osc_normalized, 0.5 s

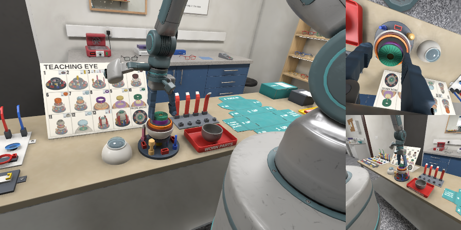R 525 118 147, 0 7 -100, 2 100 7, 69. Base. Camera -77 342 481, 79 -40 -46, -41 -91 8

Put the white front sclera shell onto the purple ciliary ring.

[0.008, 0.384, 0.206, 0.043, -0.001, -0.002, -0.70, 0.000, 0.000, 0.000]
